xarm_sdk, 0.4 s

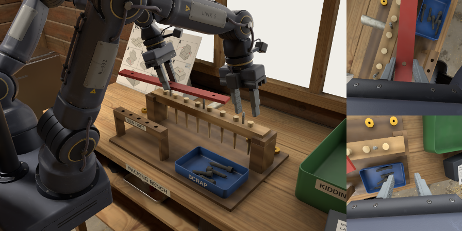R 453 -429 1067, 6 -20 -98, -5 -98 19, 44. L 459 -140 1061, 6 -35 -93, -97 -23 3, 36. Base. Camera -239 -841 1492, 62 62 -48, 69 -72 -4
right.set_servo_cartesian([452.7, -428.8, 1067.3, 168.8, -3.7, -1.9])
right.set_gripper_position(342)
left.set_servo_cartesian([459.2, -139.9, 1060.8, 178.4, -21.0, -76.0])
left.set_gripper_position(275)
base.move(0.0, 0.0, 0.0)

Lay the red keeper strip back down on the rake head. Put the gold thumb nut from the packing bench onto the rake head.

right.set_servo_cartesian([436.2, -526.7, 1077.1, 179.0, -1.0, -29.5])
left.set_servo_cartesian([476.3, -220.1, 1052.6, 179.9, -25.0, -89.4])
left.set_gripper_position(185)
base.move(-0.1, 0.1, 0.0)
